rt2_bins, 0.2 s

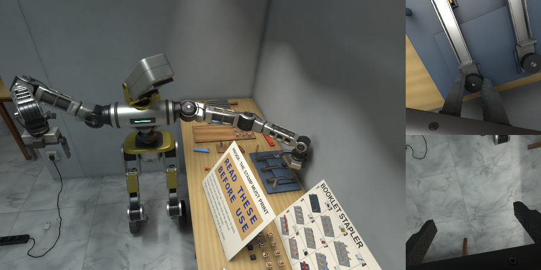R 317 -341 324, 0 0 -100, 0 100 0, 110. L 302 735 55, 1 0 -100, -84 54 -1, 23. Base. Camera 1097 106 1009, -77 14 -63, 16 99 4

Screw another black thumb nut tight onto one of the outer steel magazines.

0 128 128 128 128 128 128 0 128 128 128 129 129 122 216 128 128 128
